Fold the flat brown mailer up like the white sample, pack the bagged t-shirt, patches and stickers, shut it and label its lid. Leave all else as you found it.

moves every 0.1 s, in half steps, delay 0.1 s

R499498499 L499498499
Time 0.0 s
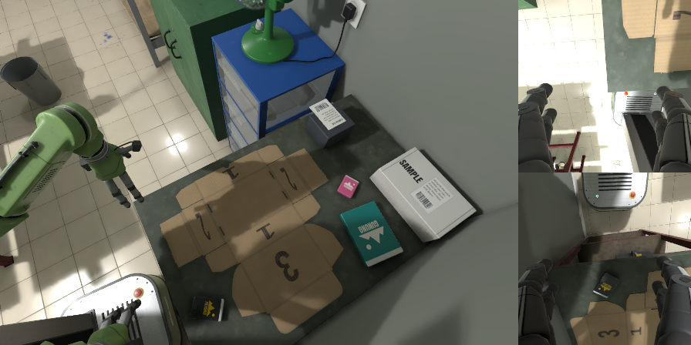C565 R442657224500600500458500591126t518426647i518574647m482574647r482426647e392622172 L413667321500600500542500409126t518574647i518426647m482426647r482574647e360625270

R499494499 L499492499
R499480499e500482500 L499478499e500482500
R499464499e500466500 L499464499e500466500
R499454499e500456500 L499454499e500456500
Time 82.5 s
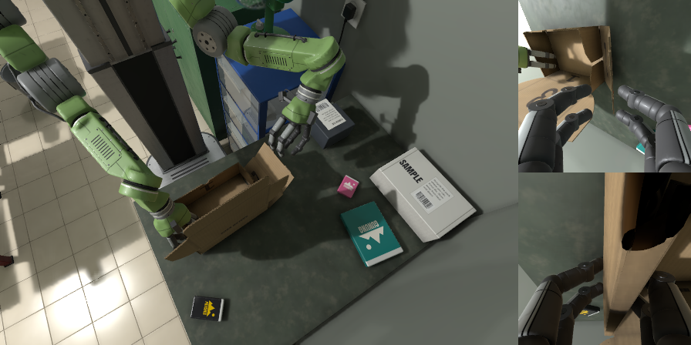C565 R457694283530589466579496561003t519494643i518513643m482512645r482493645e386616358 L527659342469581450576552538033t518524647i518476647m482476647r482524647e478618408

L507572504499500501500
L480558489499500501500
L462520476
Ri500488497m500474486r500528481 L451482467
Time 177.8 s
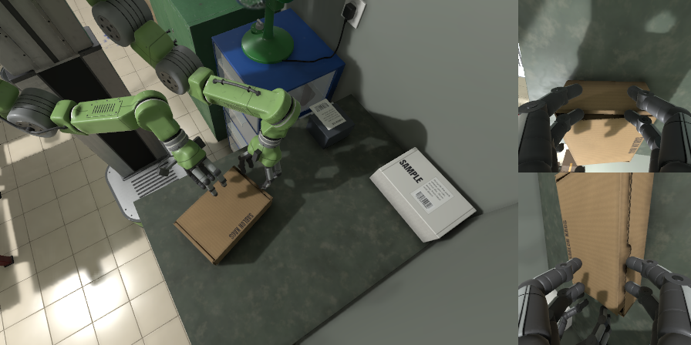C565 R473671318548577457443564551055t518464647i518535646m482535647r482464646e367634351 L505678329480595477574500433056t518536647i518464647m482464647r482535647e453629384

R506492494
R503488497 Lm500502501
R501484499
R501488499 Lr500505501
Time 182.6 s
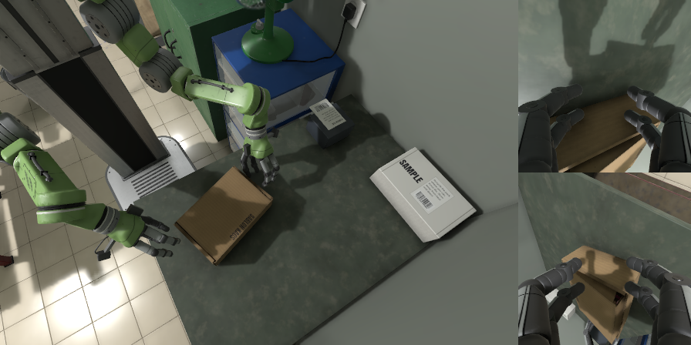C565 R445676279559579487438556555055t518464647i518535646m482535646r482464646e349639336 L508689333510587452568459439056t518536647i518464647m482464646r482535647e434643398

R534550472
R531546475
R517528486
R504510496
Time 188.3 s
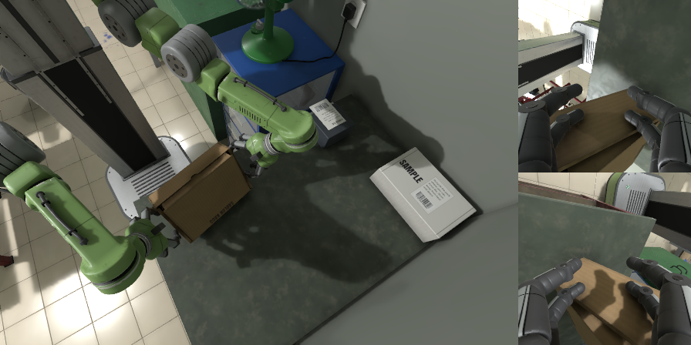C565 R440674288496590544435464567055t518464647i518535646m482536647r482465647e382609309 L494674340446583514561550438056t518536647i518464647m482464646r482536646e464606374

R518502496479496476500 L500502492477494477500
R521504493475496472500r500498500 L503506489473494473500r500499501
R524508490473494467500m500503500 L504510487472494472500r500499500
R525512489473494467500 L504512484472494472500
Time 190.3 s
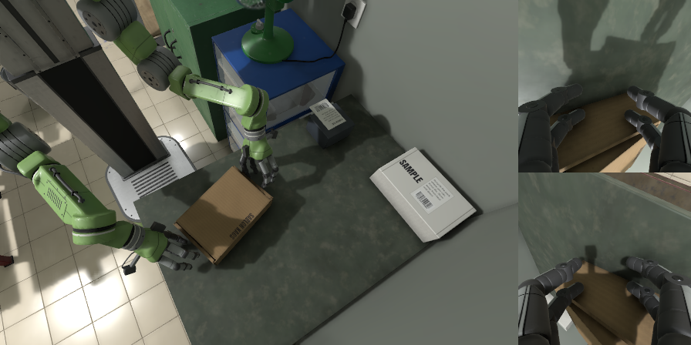C565 R454689273560579487438556555055t518464647i518536646m482538647r482463647e357640330 L507689332510587451568458440056t518536647i518464647m482466647r482536647e433641398

hold
hold
R493464501508500511500 L503478506507500507500
R487432504518500521500 L507458510513500516500
R487414504521500524500 L511450511517500520500
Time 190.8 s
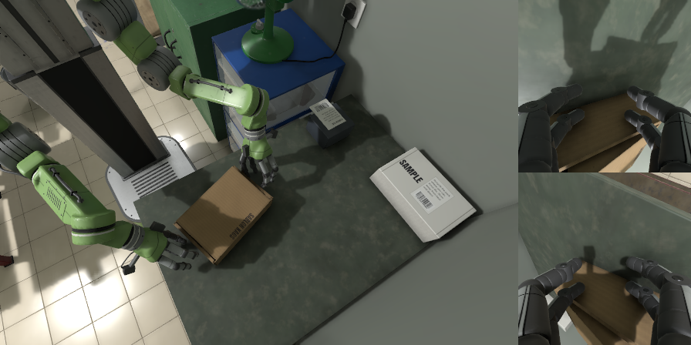C565 R454686273557581489436553556055t518464647i518536646m482536647r482464647e358639329 L507687332509588453569461439056t518536647i518464647m482465647r482536647e434640398

R487420510520500526500 L508456511520500523500
R499428527517500528500 L507462510520500523500
R511446554514502531500 L506470509521500524500
R524470578508502531500 L507474507521500524500
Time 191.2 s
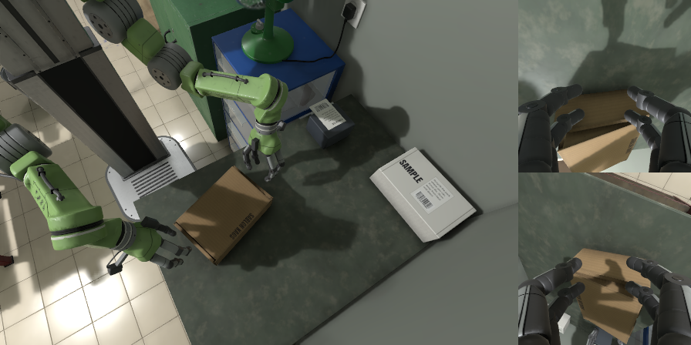C565 R452670276541591500429532563055t518464647i518536646m482536647r482464647e367630323 L509679335495594465574480435056t518536647i518464647m482465647r482536647e445632392

R532488592501502530500 L507478507520500520500
R536496599497502528500 L503488506513500513500
R536498599497502528500
R536500596499502527500 L496496501
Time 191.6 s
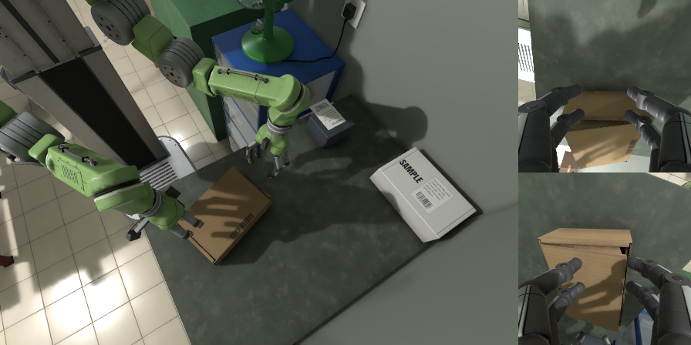C565 R458667294520598502425514565055t518464647i518536646m482536647r482464647e378623328 L511675336481596478575500434056t518536647i518464647m482465647r482536647e455624387

R534502591499502524500
R522518568499502518500
R513536541499502513500
R504538518
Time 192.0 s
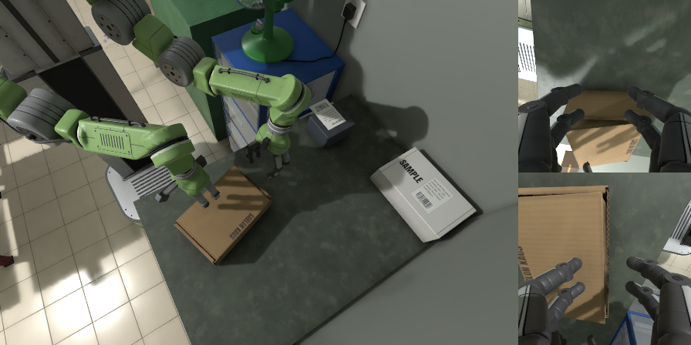C565 R465669313502600500425502566055t518464647i518536646m482536647r482464647e390615335 L511675337480596478575500434056t518536647i518464647m482465647r482536647e455623386

R500532506
R496528501r500499500
R494522500
R496512499
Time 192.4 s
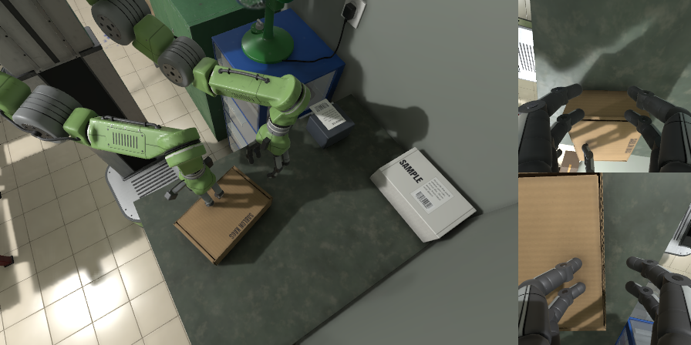C565 R466677315500600500425500566055t518464647i518536646m482536647r482465647e392615336 L511675336481596478575500434056t518536647i518464647m482465647r482536647e455623386

Rr500498500
hold
Rr500497500
R496498501 L497492500t500497500i500503500m500503500r500497500
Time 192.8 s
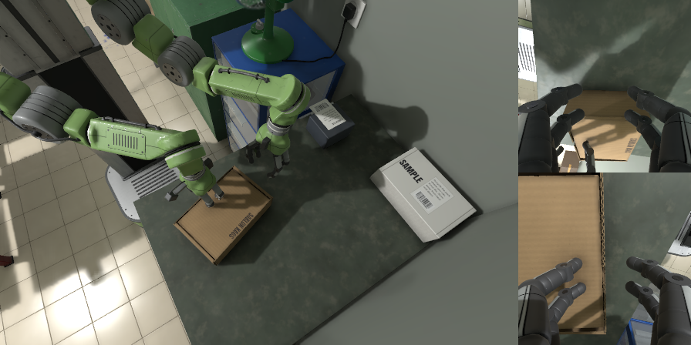C565 R466678315501600500425501566055t518465647i518536646m482536647r482466646e391616336 L511675337481596478575500434056t518536647i518464647m482465647r482536647e455623386

R496472501r500496501 L499466501500498500500t500492500i500509500m500508500r500491500
R494442497503504500500 L501440504499490501500t500497500i500506499m500505500r500495499
R489428480504516499500r500500501 L510440518494470503500t500485496i500523494m500522494r500477494
R482434462507532499500r500501500 L515456533491450506500t500497500i500503500m500503500r500496500
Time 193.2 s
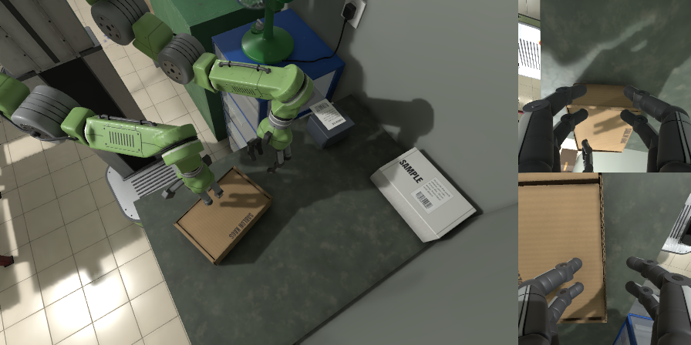C565 R466670314501600501427500568055t518464647i518536646m482536647r482462647e391615336 L512667337481595476579500439045t518531647i518470647m482470647r482529647e455621387

R475452443511546497500r500502500 L523476540489440508500t500496501i500502501m500502501r500498501e497514531
R471472431514556494500e496494473 L525494540489436508500t500492499i500511498m500511498r500490498e491520534
R468484425514562494500e480502452 L525502537490434510500t500499501i500498501m500498501r500503501e484522532
R468484425514562494500e479498453 L525502537489434508500e482520530
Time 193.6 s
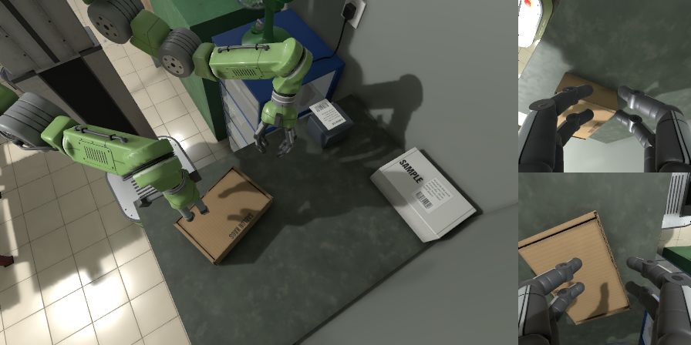C565 R461662302505600508456495590055t518464647i518536646m482536647r482464647e389612329 L517663345490592462598502480024t518521646i518481645m482482645r482518645e453623394

R466486426514560494500e489498475 L524502538490436507500r500508502e477518528
R468484428514562494500 L523502540490436507500
R466484426514562494500 L523502540489436508500
R466484426514562494500 L521502538487436510500
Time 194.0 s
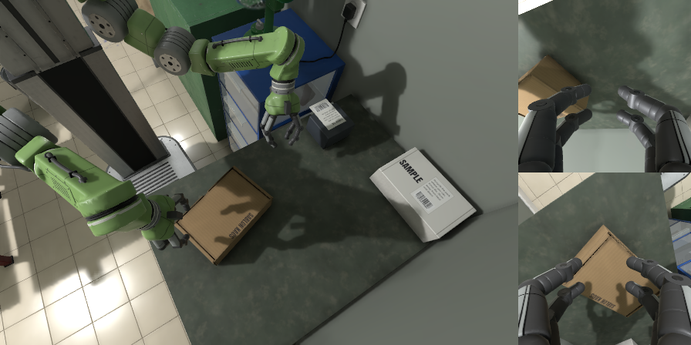C565 R455658286515598514500486599055t518464647i518536646m482536647r482464647e383612320 L524664353505588454596509528033t518524647i518475647m482475647r482525647e448627400

R468486428514562494500 L523504540487436510500
R468486428514560494500 L523508540486436511500
R468486428514560494500 L523508540482438513500
R471486433513558496500 L521508541479440513500
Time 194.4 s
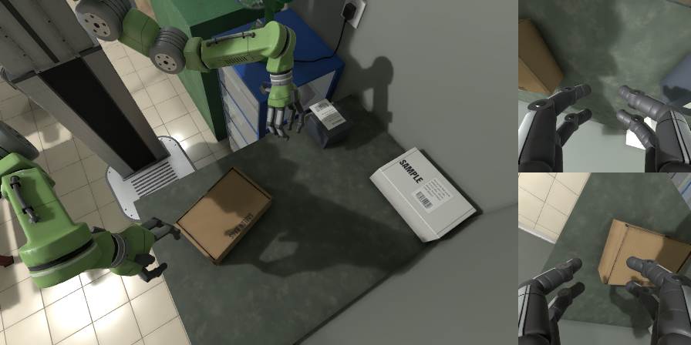C565 R449656270525595516543474586055t518464647i518536646m482536647r482464647e377611312 L530665361521584451571522567033t518524647i518475647m482475647r482525647e443630404

R479490459507536496500 L518510544476440515500
R490496487501512499500 L520512545473442518500
L520514545470444518500
L518518547466446520500
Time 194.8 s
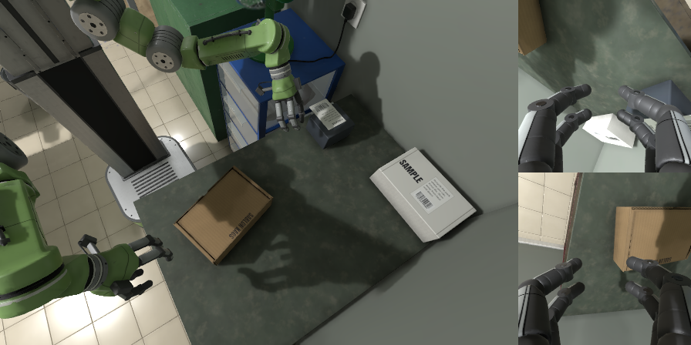C565 R446654262531594514561469573055t518464647i518536646m482536647r482464647e373610308 L535667370533578447532543584033t518524647i518475647m482475647r482525647e439632408

L514520548462448518500
L513520547460452517500
L513520547459452518500
L513520547459452518500
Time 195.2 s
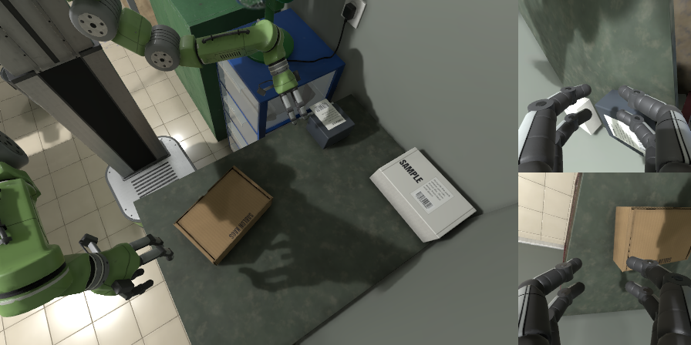C565 R446654262530594514560470574055t518464647i518536646m482536647r482464647e373610308 L539672380544568441493568573034t518524647i518475647m482475647r482525647e435634412

L513522547458454517500
L511520545460456517500
L506512528475472511500
L500502508492490503500
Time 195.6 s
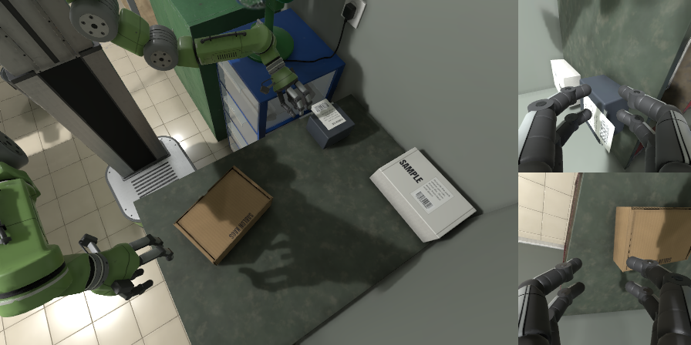C565 R446654262530594514560470574055t518464647i518536646m482536647r482464647e373610308 L543676390555557439463582543034t518524647i518475647m482475647r482525647e432636414

L497498500
hold
hold
hold
hold
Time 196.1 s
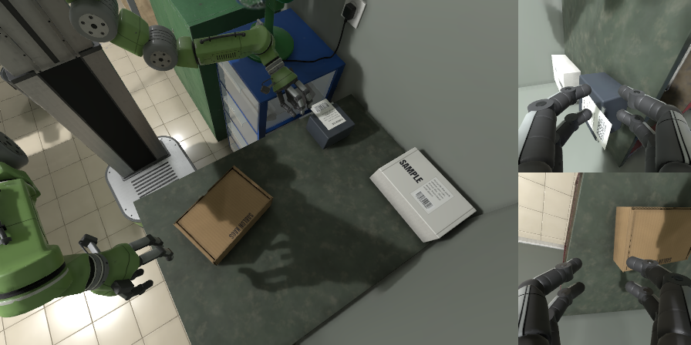C565 R446654262530594514560470574055t518464647i518536646m482536647r482464647e373610308 L543676390556556439462583541034t518524647i518475647m482475647r482525647e432637415

R496496501
hold
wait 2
L518506510500498500500
L538512518
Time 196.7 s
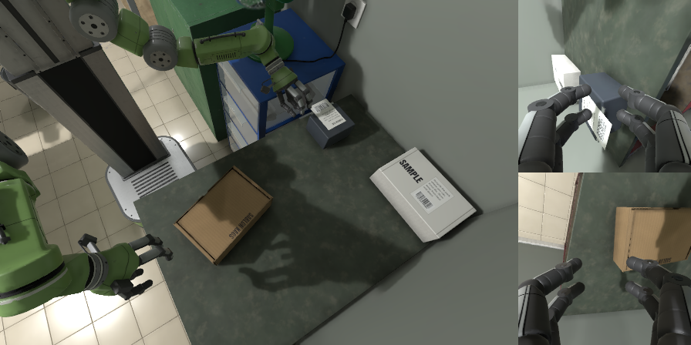C565 R446654262530594514560470574055t518464647i518536646m482536647r482464647e373610308 L543676390556556439462583541034t518524647i518475647m482475647r482525647e432637415

L545510523500498500500
L540508523
L535504524
L531500523
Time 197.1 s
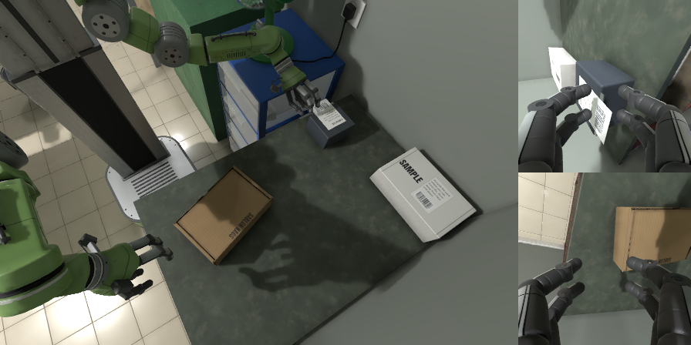C565 R446654262530594514560470574055t518464647i518536646m482536647r482464647e373610308 L552679394556556439461583540034t518524647i518475647m482475647r482525647e441635417

L530500521
L527500518
L516500513
hold
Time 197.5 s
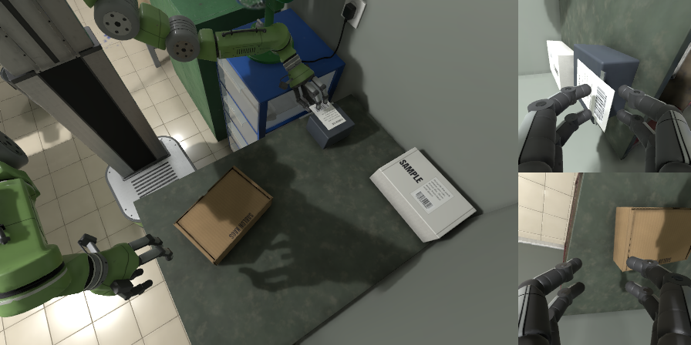C565 R445654262530594514560470574055t518464647i518536646m482536647r482464647e373610308 L559680399557556439461583540034t518524647i518475647m482475647r482525647e449632420

hold
L496496499
hold
hold
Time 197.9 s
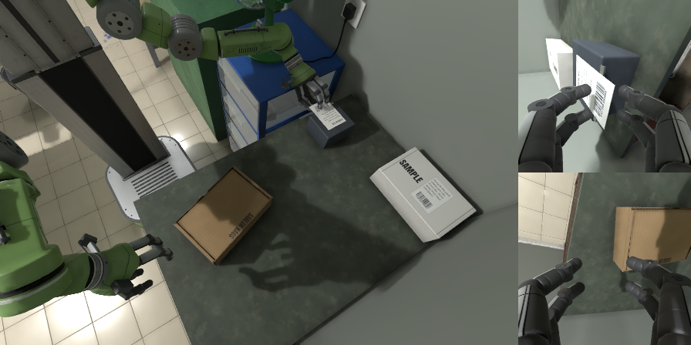C565 R446654262530594514560470574055t518464647i518536646m482536647r482464647e373610308 L560680399557556440461583541034t518524647i518475647m482475647r482525647e450632420

Lt500494500i500506500m500505500r500495500
hold
Lt500494500m500505500r500495500
Lt500494500i500506500m500505500r500495500
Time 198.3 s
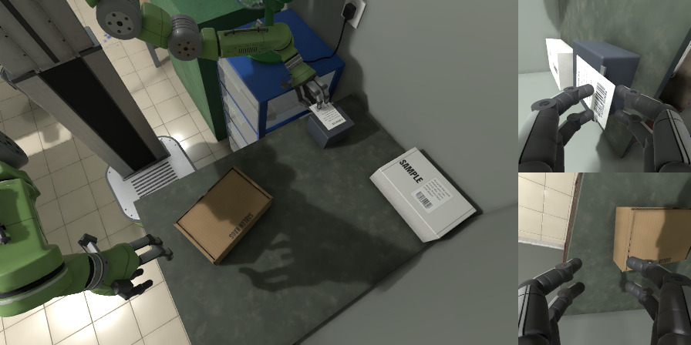C565 R446654262530594514560470574055t518464647i518536646m482536647r482464647e373610308 L560680399557556440461583541024t518519647i518479647m482479647r482521647e450632420

Lt500494500i500506500m500505500r500495500
Lt500494500i500506500m500505500r500495500
Lt500494500i500506500m500505500r500495500
Lt500494500i500506500m500505500r500495500
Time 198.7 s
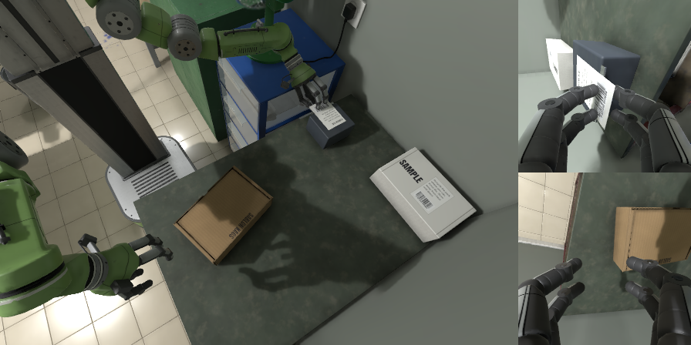C565 R446654262530594514560470574055t518464647i518536646m482536647r482464647e373610308 L560680399557556440461583541011t518513647i518486647m482484647r482516647e450632420

Lt500494500i500506500m500505500r500495500
Lt500494500i500506500m500505500r500495500
Li500501500m500505500r500495500
Lt500499499i500501499m500501500r500495500
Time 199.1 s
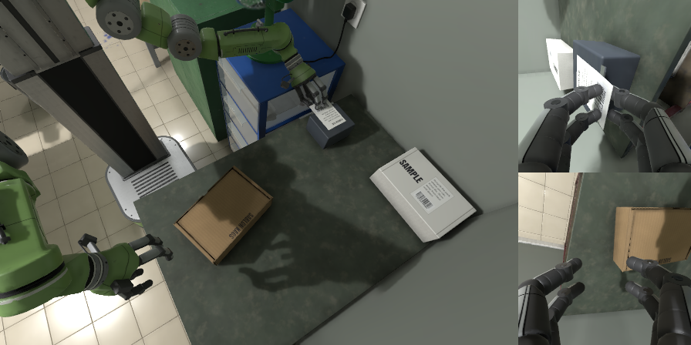C565 R446654262530594514560470574055t518464647i518536646m482536647r482464647e373610308 L560680399557556440461583541001t518507648i518490648m482489647r482510647e450632420

Lr500494500
Lt500495498i500509497m500506498r500496498
Lt500491496i500513495m500511495r500492495
Lt500488495i500517493m500515493r500489493
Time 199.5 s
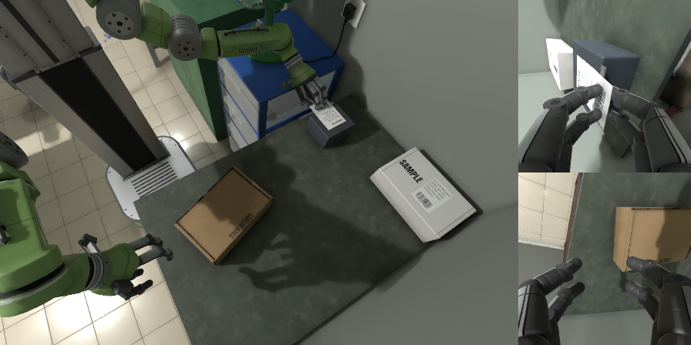C565 R446654262530594514560470574055t518464647i518536646m482536647r482464647e373610308 L560680399557556440461583541000t518506647i518490647m482490647r482506647e450632420

hold
L496500501500498500500r500490495
hold
hold
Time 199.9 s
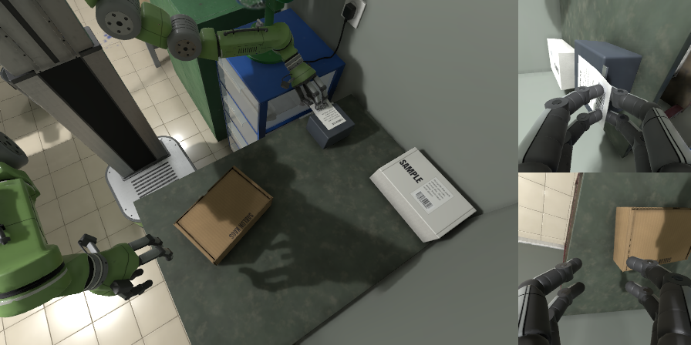C565 R445654262530594514560470574055t518464647i518536646m482536647r482464647e373610308 L560679399557556440462583540000t518505647i518492647m482491646r482505645e450632420

hold
L496488501r500491496
L494474500
L492462494
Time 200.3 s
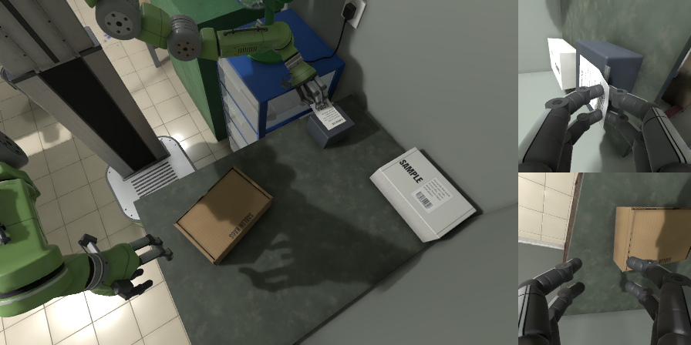C565 R446654262530594514560470574055t518464647i518536646m482536647r482464647e373610308 L560678399557556440461583540000t518504646i518492647m482491646r482504645e449632420

L483454486
R496498501 L476450473
L470454462
L468454456
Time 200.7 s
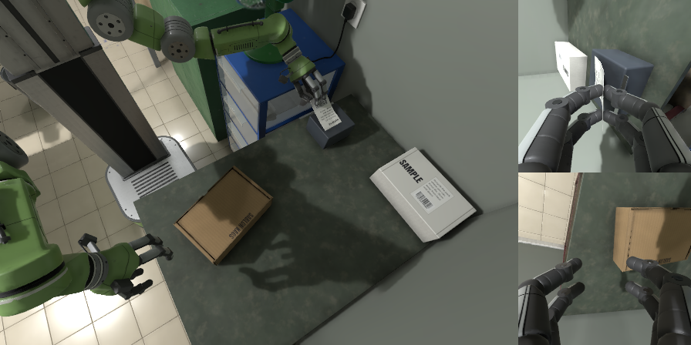C565 R446654263530594514560470574055t518464647i518536646m482536647r482464647e373610308 L556669395557556440461583540000t518503646i518492647m482492646r482504645e445632418

L468454456
L468456456
L466456452
L462460439499500499500
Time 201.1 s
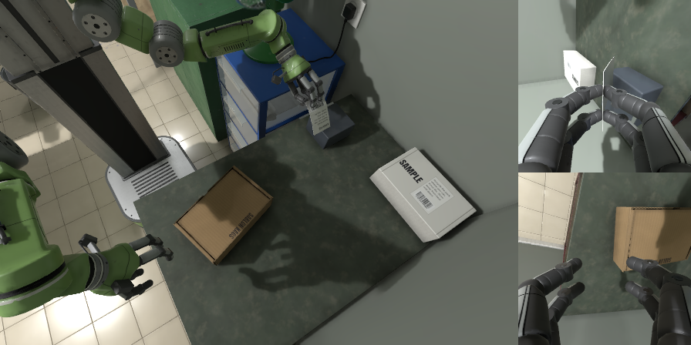C565 R446654262530594514560470574055t518464647i518536646m482536647r482464647e373610308 L550660385557556440461583540000t518503646i518492647m482492646r482504645e438632414

L459468425499498499500
L461480412499494499500
L464488404499492499500
L464492401499494499500i500515493r500493497
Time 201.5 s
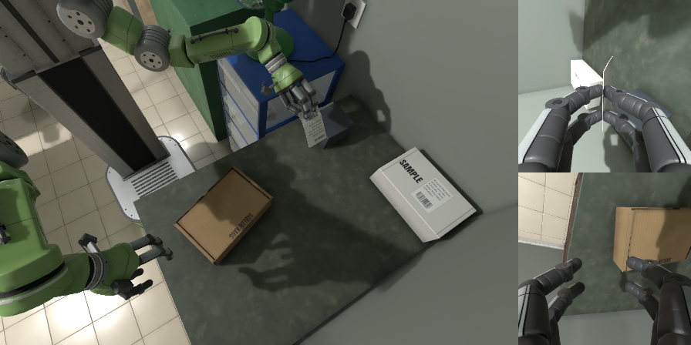C565 R446654262530594514560470574055t518464647i518536646m482536647r482464647e373610308 L542654368560556442460583539000t518503646i518492647m482492646r482504645e429633410

L462492402497494497500
L461492404497492497500
L458494404499492499500
L449494407499492499500
